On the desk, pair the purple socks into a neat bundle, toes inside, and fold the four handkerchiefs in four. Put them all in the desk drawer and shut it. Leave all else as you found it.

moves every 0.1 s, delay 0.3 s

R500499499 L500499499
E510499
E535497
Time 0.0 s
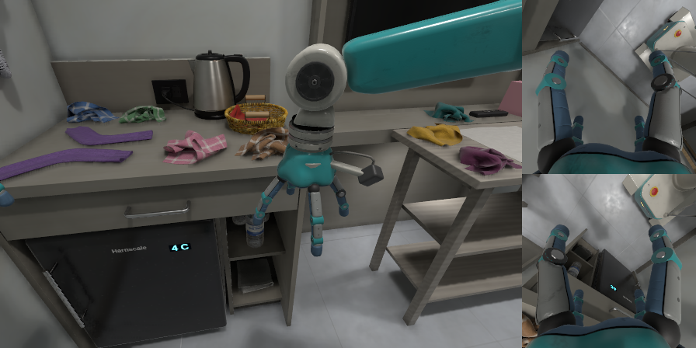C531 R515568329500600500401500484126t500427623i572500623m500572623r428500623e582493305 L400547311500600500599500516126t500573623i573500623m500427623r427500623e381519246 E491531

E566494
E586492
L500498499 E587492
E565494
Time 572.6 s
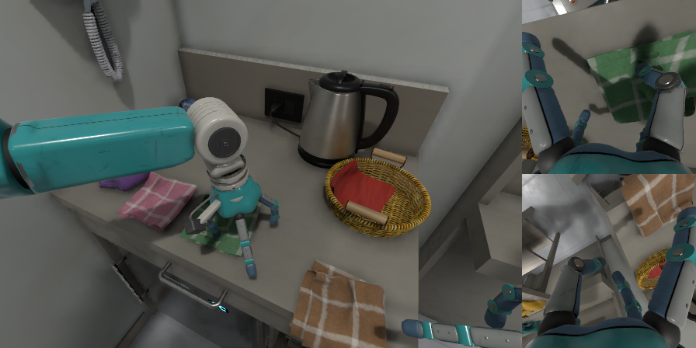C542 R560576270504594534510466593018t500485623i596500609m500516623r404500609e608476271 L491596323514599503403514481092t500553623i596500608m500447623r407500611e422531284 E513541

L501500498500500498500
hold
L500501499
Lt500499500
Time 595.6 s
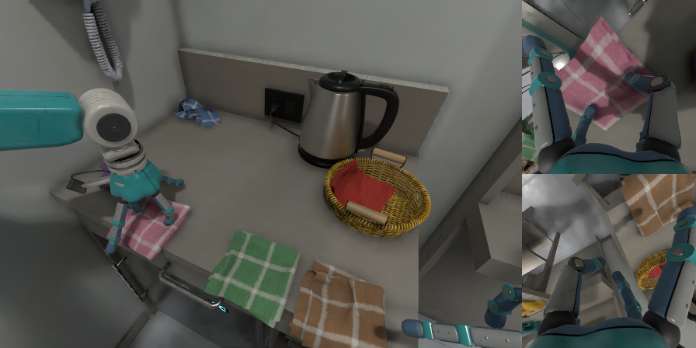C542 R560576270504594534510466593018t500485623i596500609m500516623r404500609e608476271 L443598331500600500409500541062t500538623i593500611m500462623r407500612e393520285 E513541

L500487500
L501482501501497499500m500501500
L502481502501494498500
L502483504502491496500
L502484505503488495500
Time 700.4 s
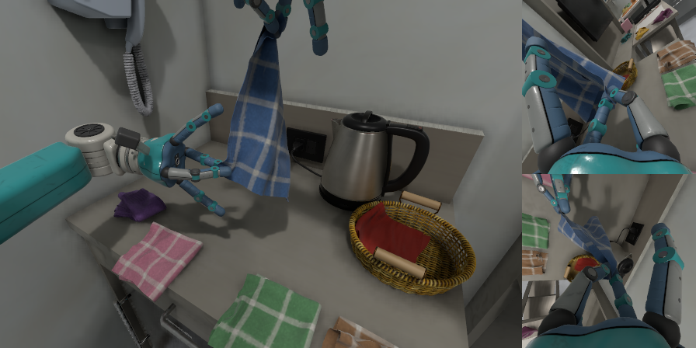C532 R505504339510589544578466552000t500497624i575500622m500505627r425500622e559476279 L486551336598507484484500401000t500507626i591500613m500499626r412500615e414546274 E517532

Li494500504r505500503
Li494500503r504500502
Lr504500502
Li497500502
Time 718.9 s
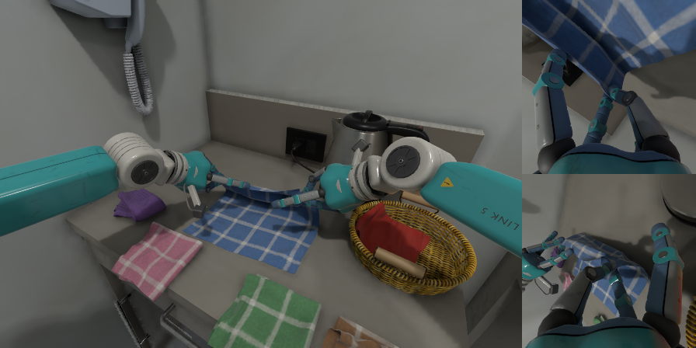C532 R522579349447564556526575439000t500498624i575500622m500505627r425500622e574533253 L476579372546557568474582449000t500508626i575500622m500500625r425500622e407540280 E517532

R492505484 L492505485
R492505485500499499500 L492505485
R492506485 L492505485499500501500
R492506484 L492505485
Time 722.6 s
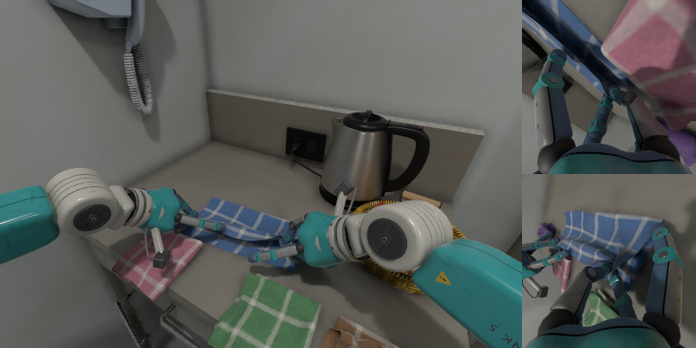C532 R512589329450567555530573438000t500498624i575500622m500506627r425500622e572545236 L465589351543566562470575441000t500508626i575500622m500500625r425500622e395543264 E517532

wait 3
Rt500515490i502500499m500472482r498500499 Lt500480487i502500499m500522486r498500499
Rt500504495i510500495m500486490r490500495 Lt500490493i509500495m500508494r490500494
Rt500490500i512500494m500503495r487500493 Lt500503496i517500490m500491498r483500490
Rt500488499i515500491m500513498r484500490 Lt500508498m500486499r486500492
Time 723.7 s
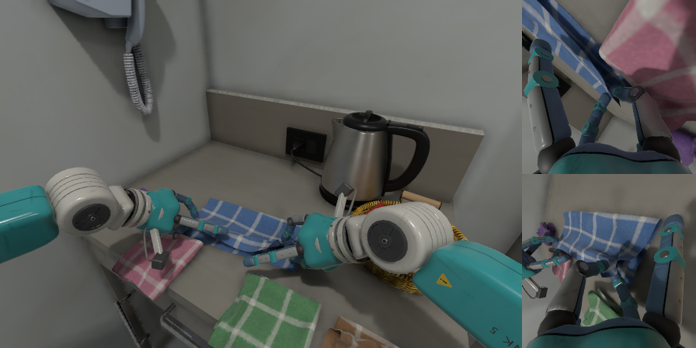C532 R512589329450567555530573438009t500488623i589500615m500510624r411500614e572545236 L465589350543567561469574440006t500513624i590500613m500493624r409500613e394543264 E517532

Ri503500497 Lt500499500m500501501r497500497
Ri503500497 Li502500498
hold
hold
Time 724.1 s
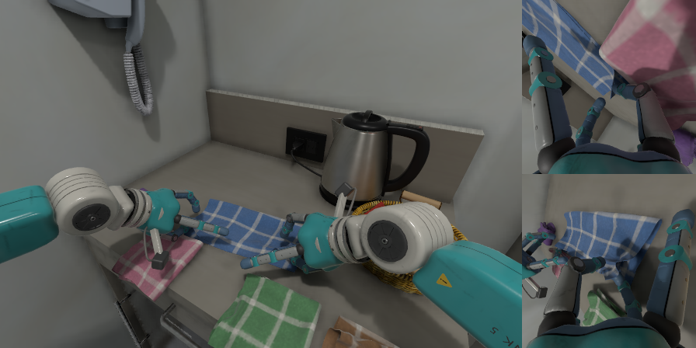C532 R512589329450567555530573438018t500484623i593500611m500516623r404500609e572545236 L465589350543567561469574440019t500516623i593500611m500484622r406500611e394543264 E517532

Li502500498r499500499
Li502500498
Li502500498
Li502500498
hold
R500498498 L499498499
R501498497 L498498498
R502498495 L496497496i504500497
R502497493 L495496495
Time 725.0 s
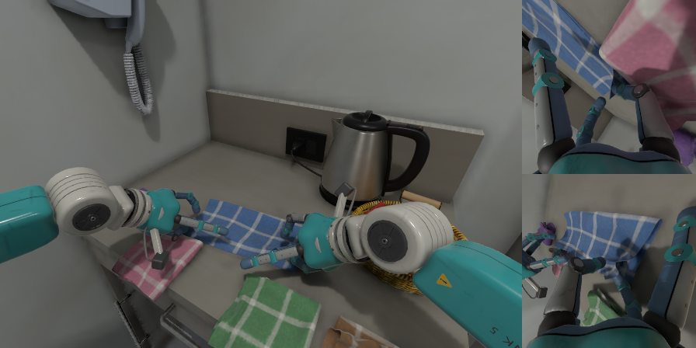C532 R512589329450567555530573438018t500484623i596500609m500516623r404500608e572545236 L465589350543567561469574440017t500515623i591500613m500485623r404500608e394543264 E517532

R502496492 L494496495
R503495492 L494495495i503500497
R503494492 L495494494i503500497
R503493492 L495493494i503500497
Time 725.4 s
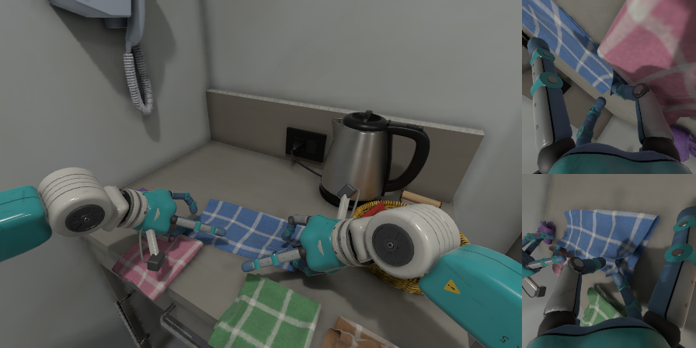C532 R513588327450567555530573438018t500484623i596500609m500516623r404500608e573546234 L464588349543567561469574440017t500515623i592500612m500485623r404500608e393543262 E517532

R503492492 L496492495i502500498
R502491492 L496491496
R502491493 L497491496
R502491494 L497491496i502500498
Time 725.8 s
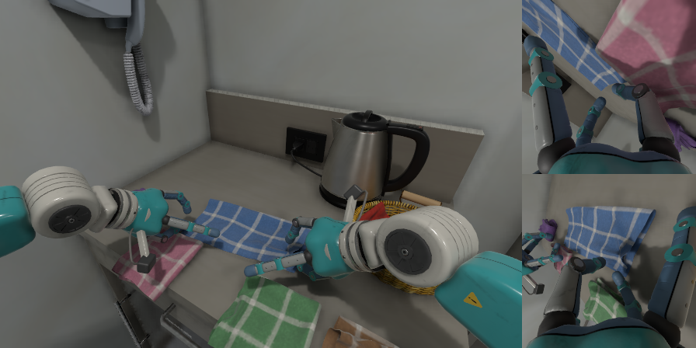C532 R514586324450567555530573438018t500484623i596500609m500516623r404500608e575548231 L461586346543567561469574440017t500515623i593500612m500485623r404500608e390542260 E517532

R501491495 L497490497i504500496
R501491495 L497490498
R501491495 L497491498
R501490495 L498491497
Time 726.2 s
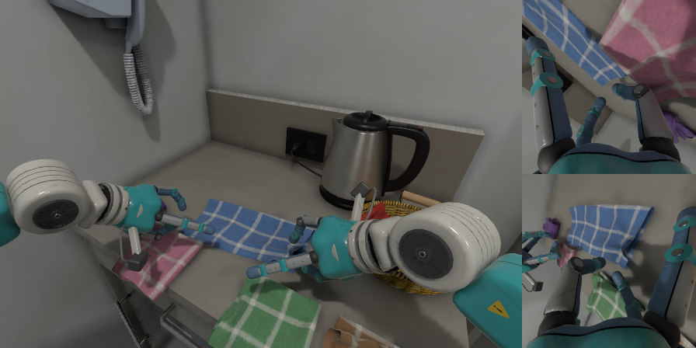C532 R515583321450567555530573438018t500484623i596500609m500516623r404500608e577548228 L460583345543567561469574440017t500515623i592500612m500485623r404500608e388540259 E517532

R501490495 L498490497
R501490496 L498490498
R500489496 L498489498
R500489496 L498489498
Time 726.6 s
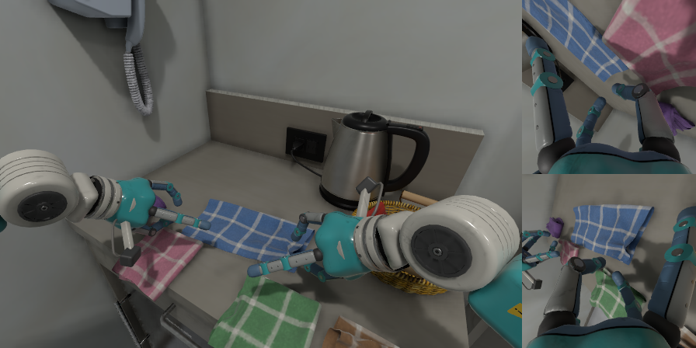C532 R515579319450567555530573438018t500484623i596500609m500516623r404500608e578549227 L459579344543567561469574440017t500515623i592500612m500485623r404500608e386539259 E517532

R500489497 L499490498
R500490497 L499491499
R500491498 L499492499
R499493498 L500493500
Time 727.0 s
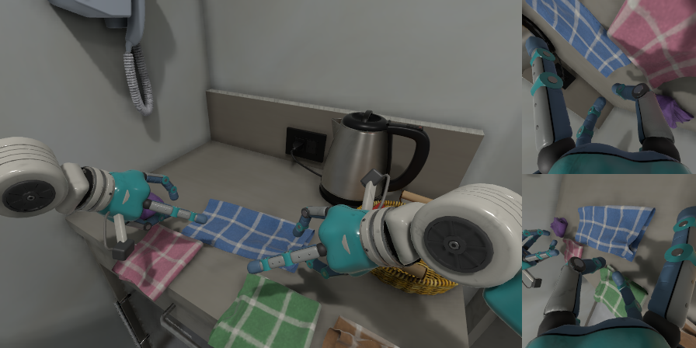C532 R516575317450567555530573438018t500484623i596500609m500516623r404500608e579549226 L458575343543567561469574440017t500515623i592500612m500485623r404500608e384538259 E517532

R499495499 L500495500
hold
R500498500 L500498499
hold
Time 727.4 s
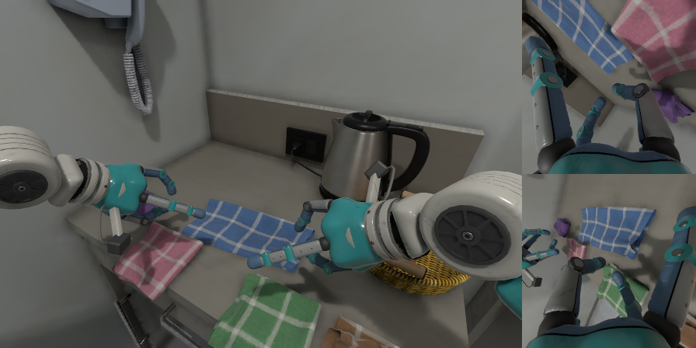C532 R516572316450567555530573438018t500484623i596500609m500516623r404500608e579549226 L458572343543567561469574440017t500515623i592500612m500485623r404500608e383537259 E517532

hold
R501496499502501503500 L501498500499498499500t500509500m500492500
R503492498504502506500 L501496501497497499500t500510500m500491500
R505489497506504509500 L502494501496496499500
R506488497507505511500 L503494501495495499500
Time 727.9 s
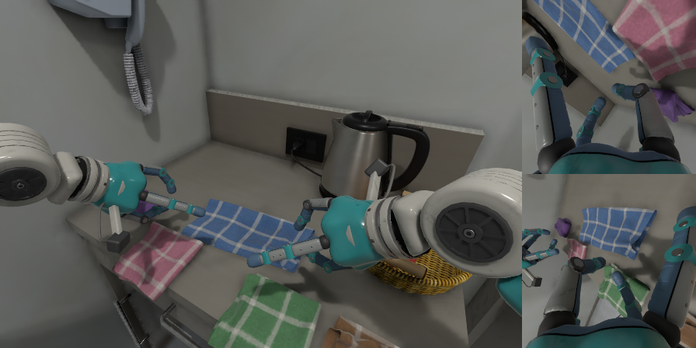C532 R516571316450567555530573438018t500484623i596500609m500516623r404500608e579549226 L458571343543567561469574440017t500515623i592500612m500485623r404500608e383537259 E517532

R507486497508505513500 L504494501494494499500
R508485496509505513500 L505494501494493499500
R509485496509506514500 L505494501494493499500
R510485497508507515500 L505494501493494498500
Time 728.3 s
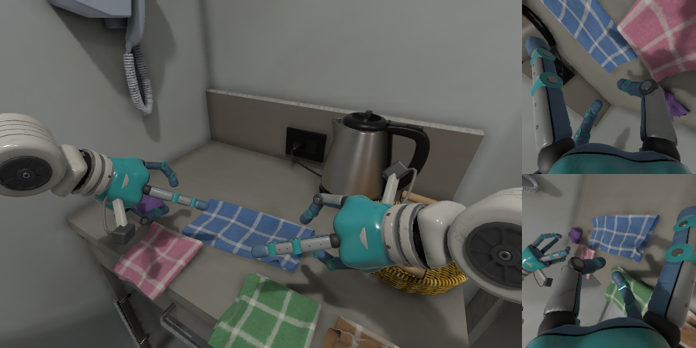C532 R517567316445556562517581443018t500484623i596500609m500516623r404500608e580551219 L459570343540570559474571434035t500524623i592500612m500476623r404500608e385538261 E517532

R509487497506507515500 L505494501493494498500
R508489497504506516500 L506494502493493499500
R508489497503506516500 L506495501494493499500
R508490497502506516500 L506495501494493499500
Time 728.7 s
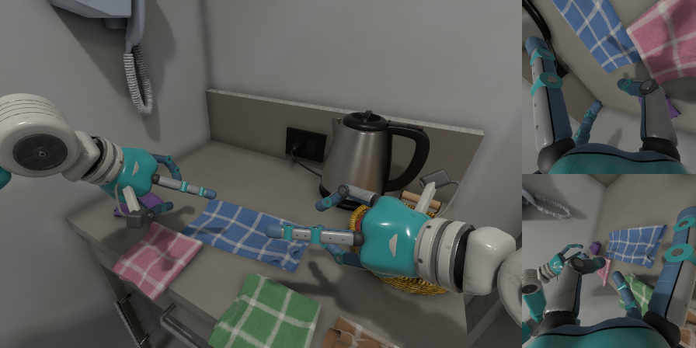C532 R521560315442535574493588453018t500484623i596500609m500516623r404500608e581553210 L461568344536575556483564425036t500525623i592500612m500476623r404500608e390540264 E517532

R507491497501505517500 L506496501493493499500
R508493498500505517500 L507496501493493498500
R508494498498505517500 L507497501494494498500
R507494498497505517500 L506498501494494499500
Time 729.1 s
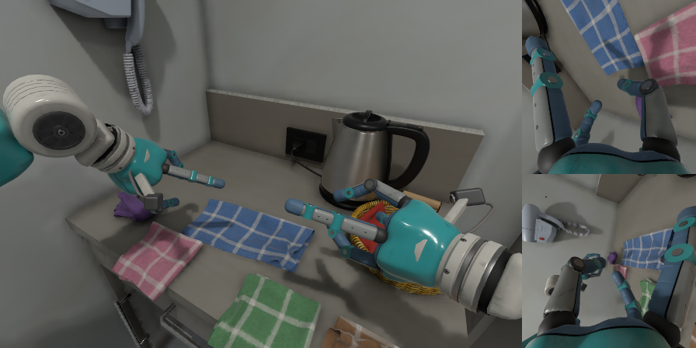C532 R525556314443517580468585459018t500484623i596500609m500516623r404500608e581554203 L463566344532579552492557418036t500525623i592500612m500476623r404500608e395541268 E517532

R506494498497505517500 L507498501494493499500
R507494498497504517500 L508498501494492499500
R507494498497504517500 L508499500495492499500
R508495497496504517500 L508499500495492499500
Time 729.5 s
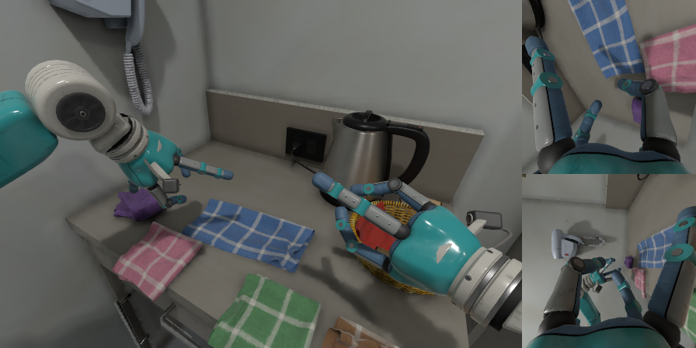C532 R529553313447504585444573461018t500484623i596500609m500516623r404500608e582554200 L466565345529584546502548412036t500525623i592500612m500476623r404500608e401542272 E517532

R508495497495503517500 L510499500495492499500
R509494497495503516500 L510499500496492500500
R510494498495503516500 L510500500495492500500
R509494497496503517500 L511499500495492499500
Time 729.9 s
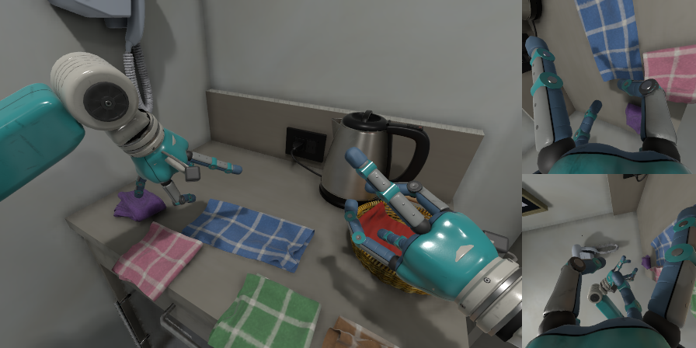C532 R532551313453496588424553462018t500484623i596500609m500516623r404500608e583554198 L470566345525587542514540409036t500525623i592500612m500476623r404500608e407543275 E517532

R510495497496503517500 L511500500496492499500
R512495497495503517500 L513500499496492499500
R512494497495503516500e509497497 L512500499495492500500
R512494497495504516500e513496498 L512499499495492500500
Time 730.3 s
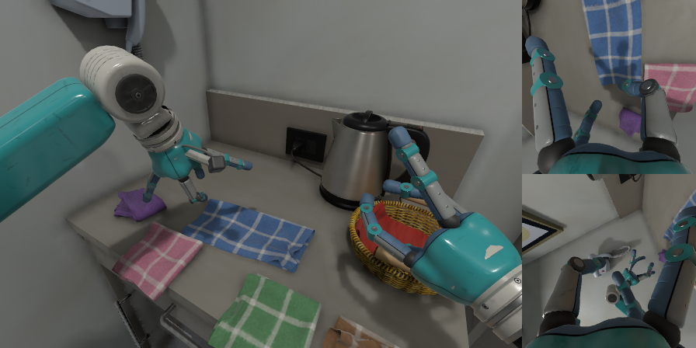C532 R536549312458491591412529462018t500484623i596500609m500516623r404500608e585554196 L474566345520590539526533409036t500525623i592500612m500476623r404500608e415544278 E517532

R512494497496504517500e512496498 L513500499495492499500
R512495497496503517500 L513501499495492499500
R512495497495503516500 L512501499496492499500
R513495496495503517500 L512500499496492499500
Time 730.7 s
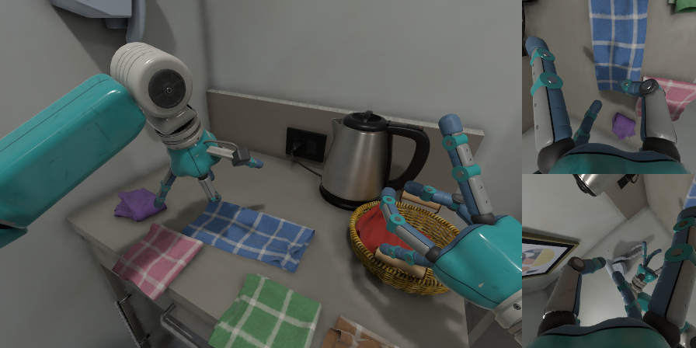C532 R542547311466489593406502466018t500484623i596500609m500516623r404500608e590552195 L480566345516593534537527411036t500525623i592500612m500476623r404500608e423544280 E517532

R513495496496503517500 L513500499495492499500
R513495497496504517500 L513501499495492499500
R513496498495504516500 L513502499495492500500
R513497498495503517500 L513502498495492500500
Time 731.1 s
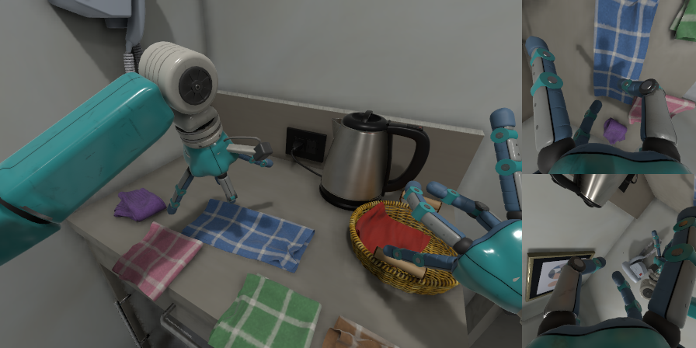C532 R548545310474488596407475472018t500484623i596500609m500516623r404500608e591552192 L485567344514595529548520415036t500525623i592500612m500476623r404500608e430544281 E517532

R512496498496503517500 L513501498496492499500
R511496498496503517500 L512501498496492499500
R512497498495503517500 L512502498495492499500
R512498498495503516500 L513502498495492499500
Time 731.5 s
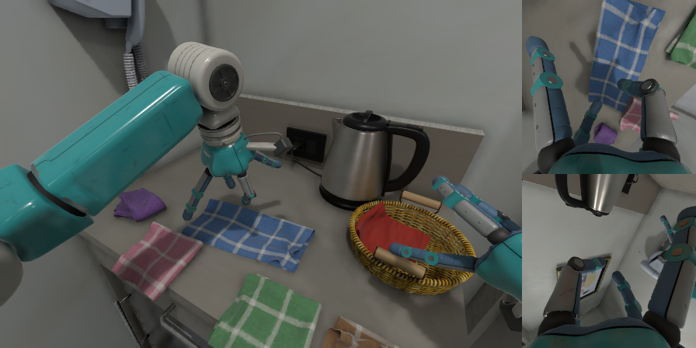C532 R554544309482490598416450479018t500484623i596500609m500516623r404500608e591551189 L491569344511597523559513420036t500525623i592500612m500476623r404500608e438542283 E517532

R510498499495503516500 L512502498495492499500
R509498499495504517500 L511502498496492500500
R509497500495504517500 L511503498496492500500
R510498500494503516500 L511505498497493501500
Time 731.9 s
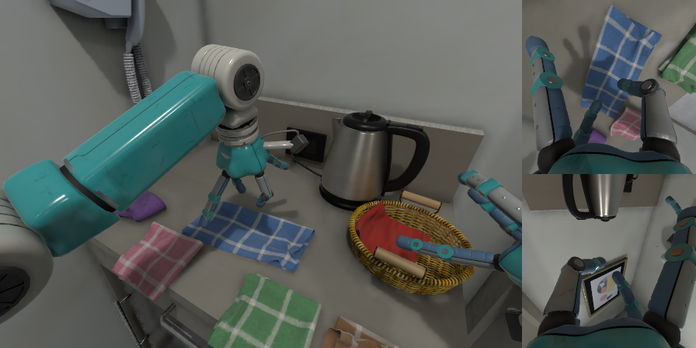C532 R560544308489493599431429487018t500484623i596500609m500516623r404500608e592551188 L497570343510598517568506427036t500525623i592500612m500476623r404500608e445541283 E517532

R510498500494502516500 L512507498497494501500
R509498500495502517500 L512508497497494501500
R509498500495502517500 L511509497497493501500
R510498501494502516500 L511511497497493501500
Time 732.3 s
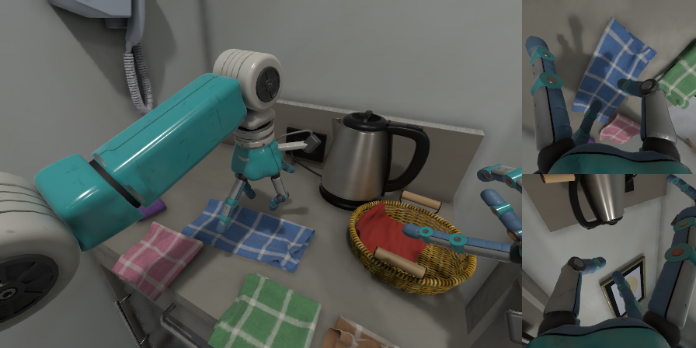C532 R564543308495499600448415496018t500484623i596500609m500516623r404500608e594550188 L501572342508599513576502435036t500525623i592500612m500476623r404500608e451539284 E517532

R513498502493503515500 L512512497497494501500
R516498502492504515500 L511512497497494501500
R517498503492504513500 L510512497497494501500
R517499504491504510500 L509511497497494501500
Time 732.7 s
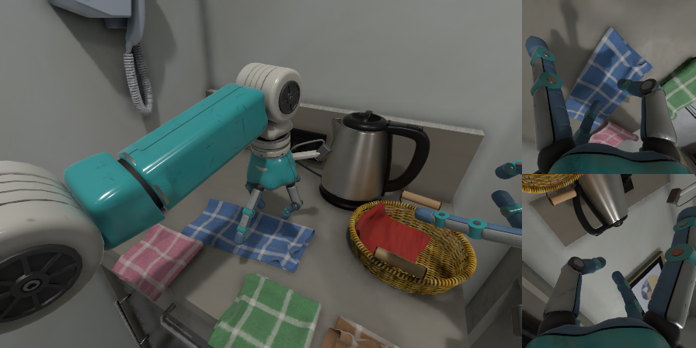C532 R569543309497508600475403507018t500484623i596500609m500516623r404500608e598548189 L507577341505600508583500444036t500525623i592500612m500476623r404500608e456537284 E517532

R515499504492504508500 L508508497498496501500
R511499503494503506500 L505505498499497501500
R505498501 L502502499
R501498500
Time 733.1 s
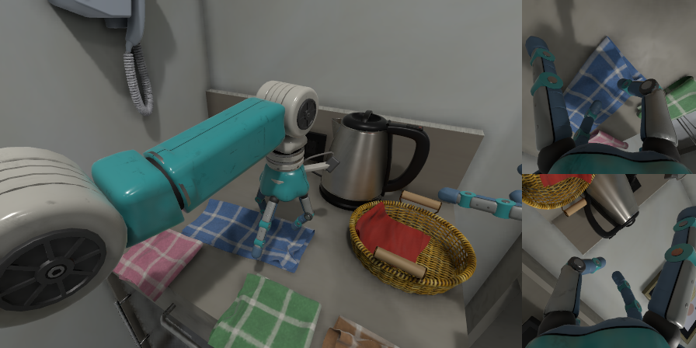C532 R576544310501520598495402520018t500484623i596500609m500516623r404500608e604545193 L512583340503600503588499452036t500525623i592500612m500476623r404500608e462534284 E517532

hold
hold
L500500499
L500503499
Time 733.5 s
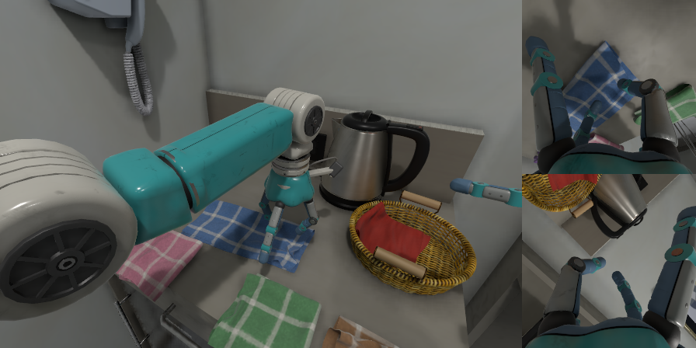C532 R579544311502526597501403526018t500484623i596500609m500516623r404500608e607544194 L513585339502600502589500454036t500525623i592500612m500476623r404500608e463533284 E517532

L501505499
L501506500
L501507500
L500509500
L500508500
